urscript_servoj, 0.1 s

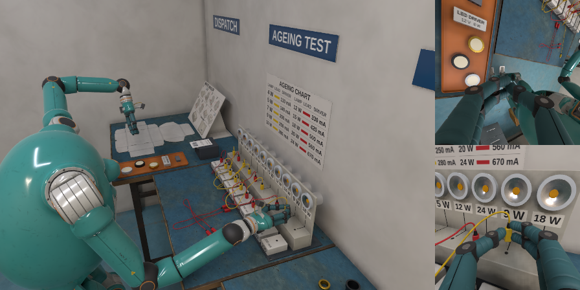R joints 29 15 14 89 38 -18 57, 674 -340 111, 100 5 -1, 5 -99 13, 6, tips 0 -11 144, 12 12 146, -12 12 146. L joints 70 113 -62 104 -40 77 -87, 360 395 230, -2 -51 -86, -3 -86 51, 0, tips 0 5 144, 12 -3 146, -12 -3 146. Torso joints 460. Base. Camera 36 -984 824, 44 78 -45, 86 -51 -3
servoj([0.5038, 0.2623, 0.2377, 1.5529, 0.6673, -0.3199, 0.9914]) # right
rq_move(244) # right
set_thumb([0.000, -0.011, 0.144]) # right
set_index([0.012, 0.012, 0.146]) # right
set_middle([-0.012, 0.012, 0.146]) # right
servoj([1.2278, 1.9768, -1.0900, 1.8226, -0.7056, 1.3522, -1.5215]) # left
rq_move(255) # left
set_thumb([0.000, 0.005, 0.144]) # left
set_index([0.012, -0.003, 0.146]) # left
set_middle([-0.012, -0.003, 0.146]) # left
set_torso([0.460])
set_base([0.000, 0.000, 0.0000])

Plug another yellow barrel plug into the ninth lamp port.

servoj([0.4998, 0.2688, 0.2267, 1.5397, 0.6795, -0.3010, 0.9866]) # right
rq_move(255) # right
set_thumb([0.000, -0.003, 0.141]) # right
set_index([0.012, 0.005, 0.144]) # right
set_middle([-0.012, 0.005, 0.144]) # right
rq_move(254) # left
set_thumb([0.000, 0.004, 0.144]) # left
set_index([0.012, -0.002, 0.145]) # left
set_middle([-0.012, -0.002, 0.146]) # left
